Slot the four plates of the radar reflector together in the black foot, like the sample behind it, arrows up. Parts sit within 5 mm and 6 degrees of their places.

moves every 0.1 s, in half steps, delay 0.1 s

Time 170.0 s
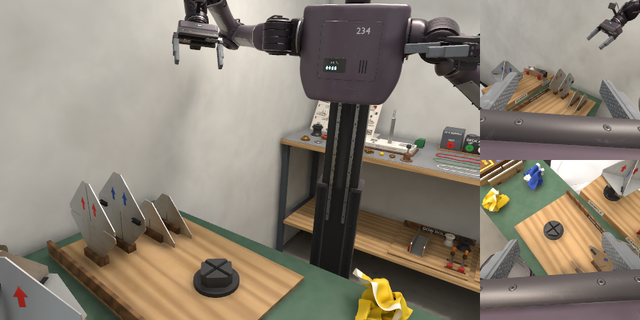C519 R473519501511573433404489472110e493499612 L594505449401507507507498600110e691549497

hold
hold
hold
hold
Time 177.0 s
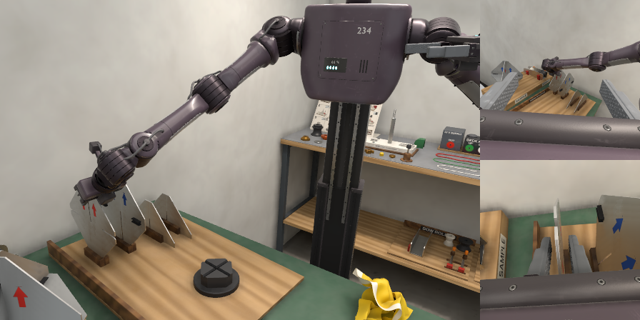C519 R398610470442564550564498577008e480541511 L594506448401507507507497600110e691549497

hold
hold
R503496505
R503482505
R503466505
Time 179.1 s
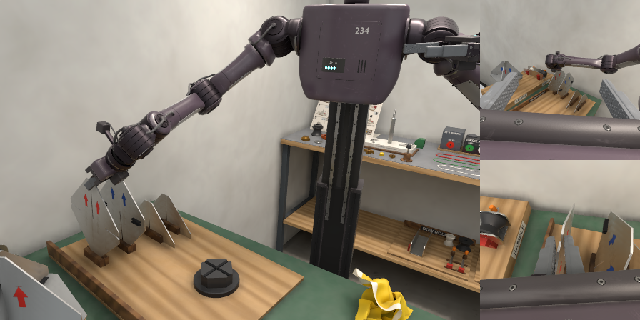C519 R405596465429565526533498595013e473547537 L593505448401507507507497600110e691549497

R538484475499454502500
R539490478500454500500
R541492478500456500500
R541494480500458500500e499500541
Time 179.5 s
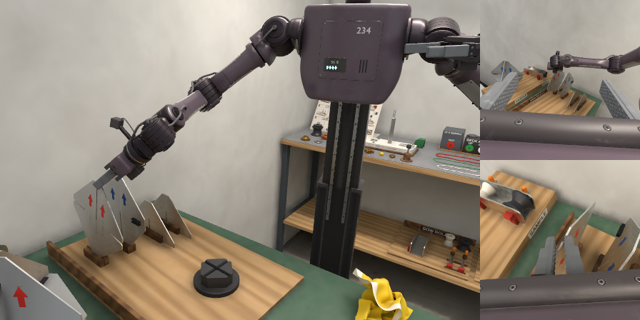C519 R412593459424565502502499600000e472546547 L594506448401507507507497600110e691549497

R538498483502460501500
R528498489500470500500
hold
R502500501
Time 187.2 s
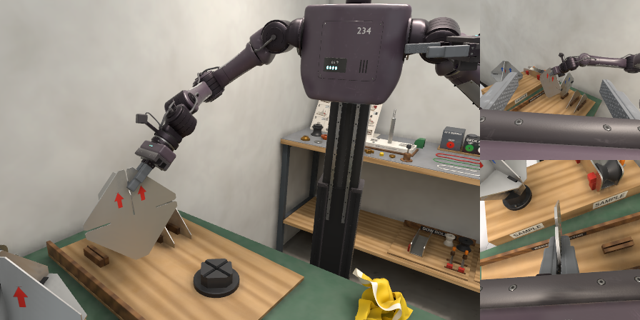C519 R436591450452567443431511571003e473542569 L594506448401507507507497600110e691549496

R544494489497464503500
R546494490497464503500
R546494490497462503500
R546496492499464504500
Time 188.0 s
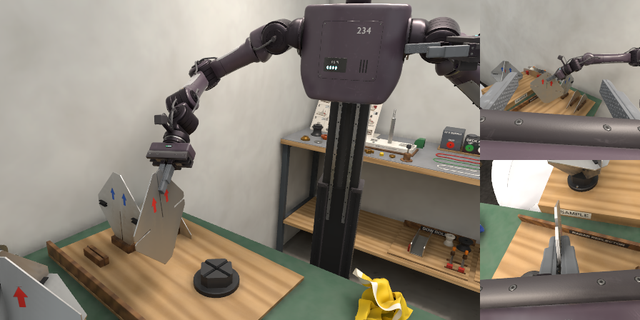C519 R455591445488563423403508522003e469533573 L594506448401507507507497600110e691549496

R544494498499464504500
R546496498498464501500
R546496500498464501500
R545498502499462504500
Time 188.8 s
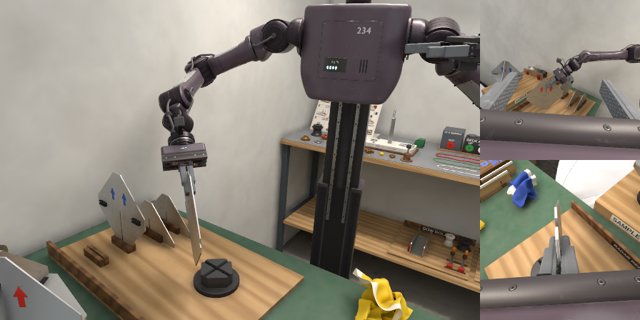C519 R475591444529562427406504466003e466531568 L594506448401507507507497600110e691549496

R544500508499462504500
R540502507499464504500
R537504510498464501500
R534504511498464501500
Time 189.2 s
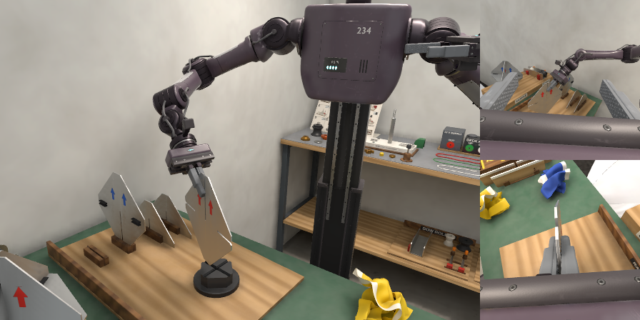C519 R483592446548562438420502440003e465532561 L594506448401507507507497600110e691549496

R528506510499468502500
R523506508499474502500
R514506508499482502500
R507504506498488499500
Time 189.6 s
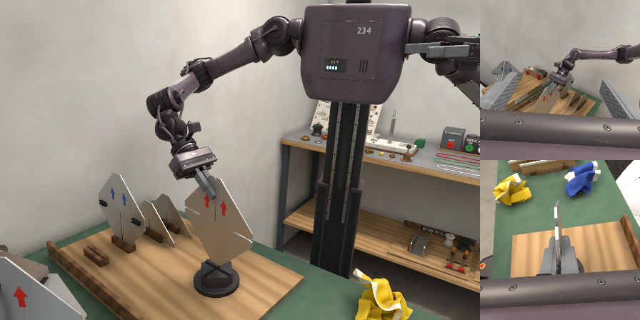C519 R488594447558563449434500425003e465534554 L594506448401507507507497600110e691549496

R503502503498494499500
hold
hold
hold
R501504504
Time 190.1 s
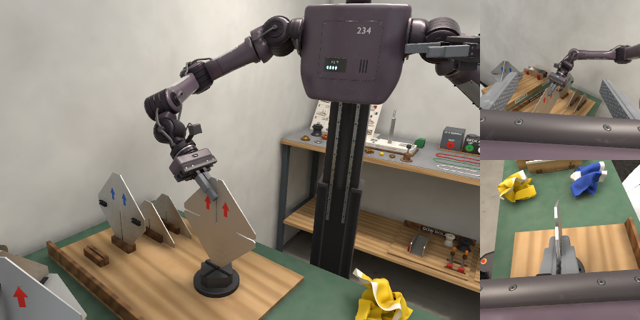C519 R488595447560563450436500423003e465534553 L594506448401507507507497600110e691549497

R500514506500500500500
R501524504
R501528502
R501530502
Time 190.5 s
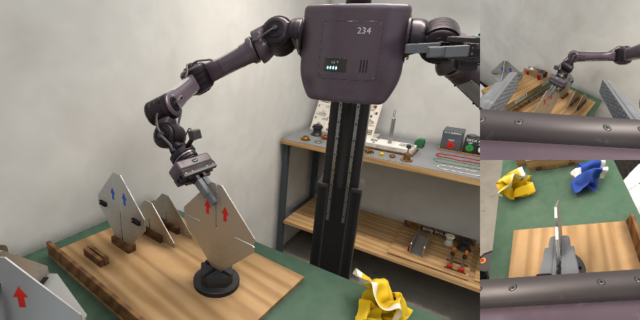C519 R488600447560563450436500423003e465536552 L594506448401507507507497600110e691549496

R501526502
R501520502
R501514502
R501508502
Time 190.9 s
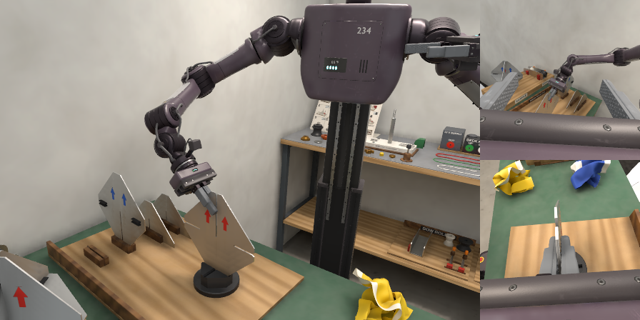C519 R488605447560563450436500423003e466537551 L594506448401507507507497600110e691549496

hold
hold
hold
R501502502500500500513
hold
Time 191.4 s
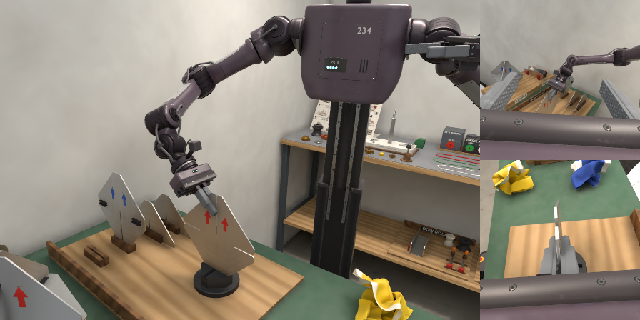C519 R488605447560563450436500423003e466537551 L594506448401507507507497600110e691549496

hold
hold
hold
hold
hold
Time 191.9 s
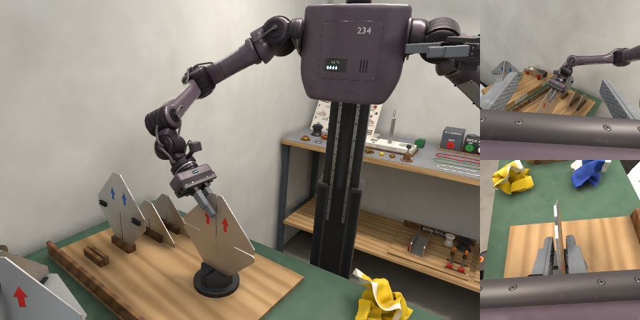C519 R488606447560563450436500423016e466538551 L594506448401507507507497600110e691549496

hold
hold
R480476519
R460456535500502500510e488474530
R450448540502508501500
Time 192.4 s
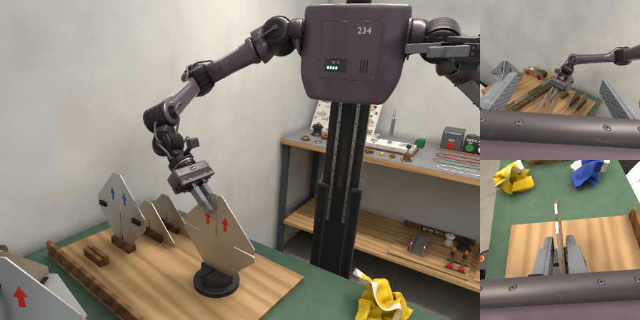C519 R484601451559563449435500424016e465534555 L594506448401507507507497600110e691549496

R451452534502514499500
R457466515503524497500
R466486497505534495500
R471496486508538494500
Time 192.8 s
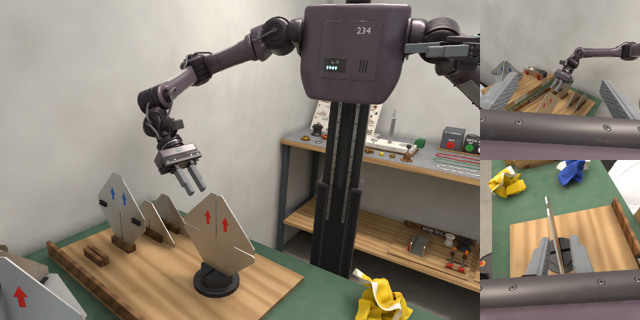C519 R474594455551563442423504437026e464528564 L594506448401507507507497600110e691549496

R474500482507538496500
R474502482507536496500
R473504484507536496500
R475504485507538498500
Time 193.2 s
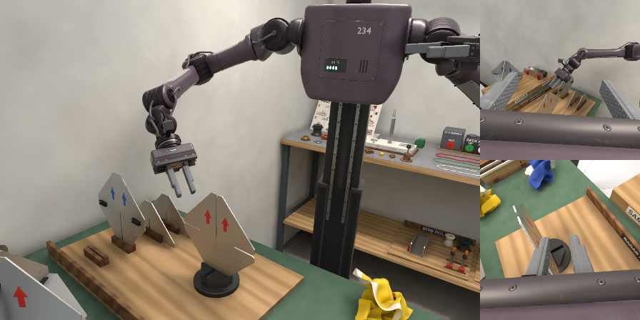C519 R467595451536566433408510461026e465529567 L594506448401507507507497600110e691549496

R476506487507538498500
R476504489506538500500e509516505
R476506489508538500500
R477506492508538500500
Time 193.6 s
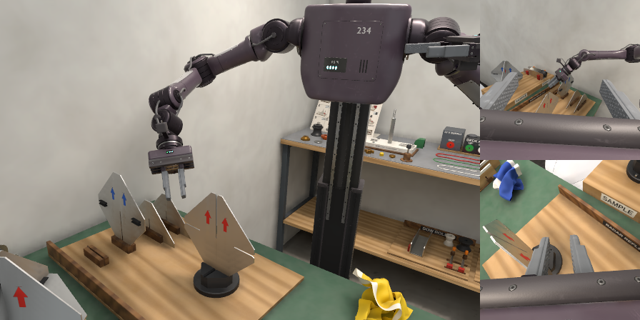C519 R462597448516569430401513490026e466531568 L594506448401507507507497600110e691549496

R475506491508538500500
R476506496508536502500
R476506498508536502500
R477504500506538502500
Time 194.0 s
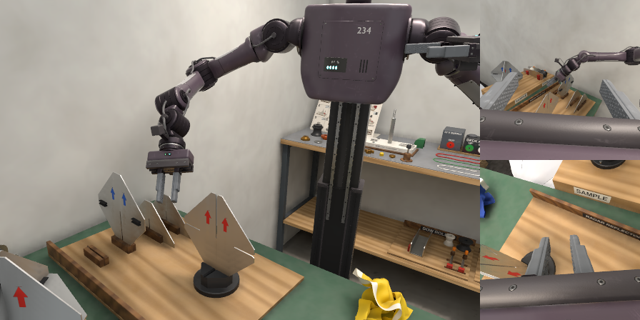C519 R456598446496574433403512519026e468534567 L594506448401507507507497600110e691549496

R477504500506538502500
R479506502507538504500
R478504504507538504500
R478504504507538504500
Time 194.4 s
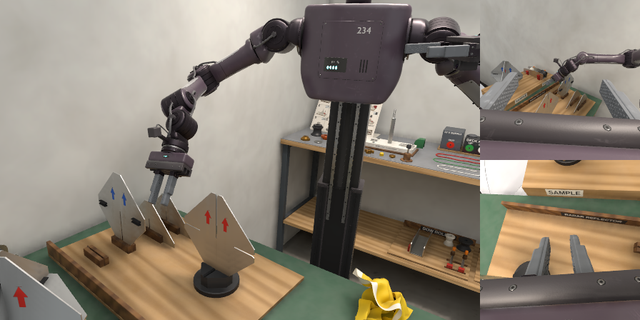C519 R450600446476577441412509547026e469539565 L594506448401507507507497600110e691549496

R478504506507536504500
R479504509505536504500
R478504513505538505500e517532476
R480502513505538505500
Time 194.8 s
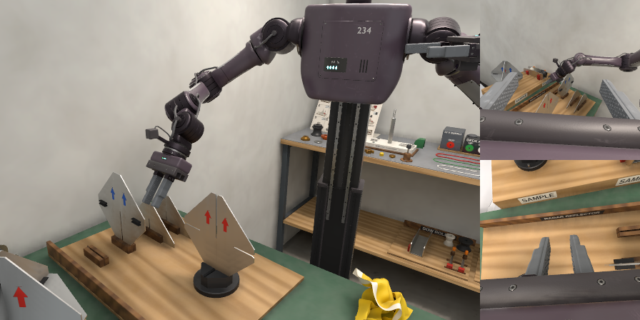C519 R445601448458578454429504570026e472545560 L594506448401507507507497600110e691549496

R480500513505538505500
R481502516505538505500
R481502518505538505500
R480500519504538507500
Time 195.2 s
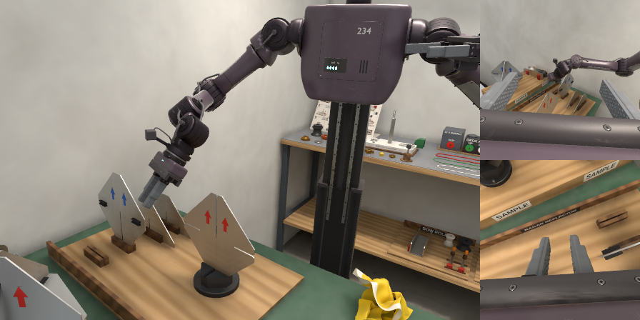C519 R441602451444578471452499588026e476550554 L594506448401507507507497600110e691549496

R482500522502538507500
R483502524503538505500
R483500524502538507500
R482498526502538507500
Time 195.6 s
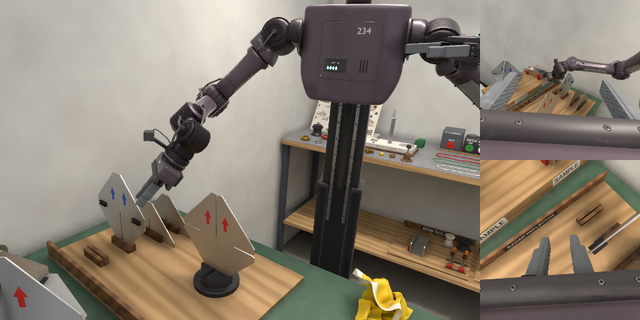C519 R437602456435575491480495598026e478553549 L594506448401507507507497600110e691549496

R484500527500538506500
R484500529500538506500
R484498529500536506500
R485498531500536506500
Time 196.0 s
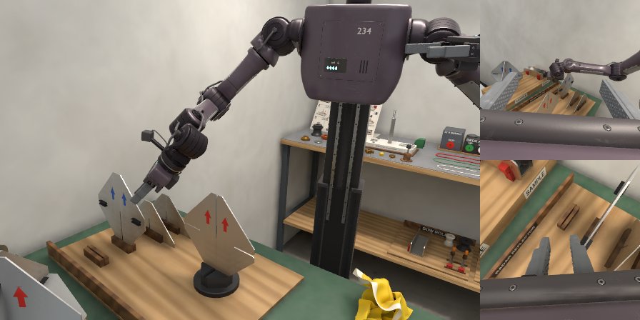C519 R433602461432572511509494599026e479554544 L594506448401507507507497600110e691549496

R487500534498538506500
R487500534498538506500
R486500536498538506500
R486502536496538507500
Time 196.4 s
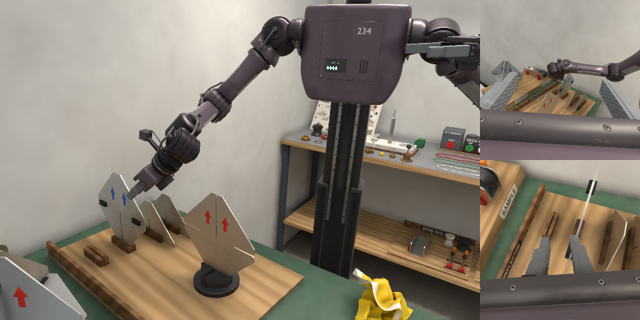C519 R430603469435570530538496593026e481555540 L594506448401507507507497600110e691549496

R486502536496536505500
R489504534499532504500
R490504528499526504500
R493504519497520503500
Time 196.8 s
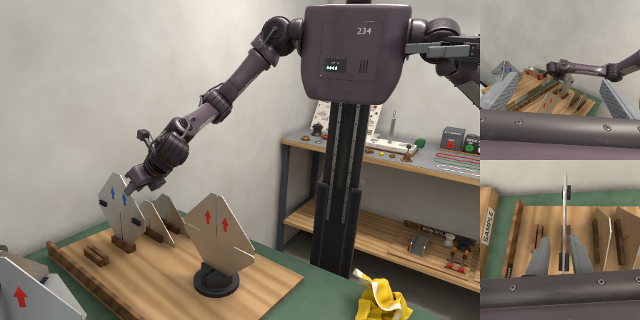C519 R427604475441568544559499580026e481555538 L594506448401507507507497600110e691549496

R495504511498512501500
R498502508500506500500
hold
hold
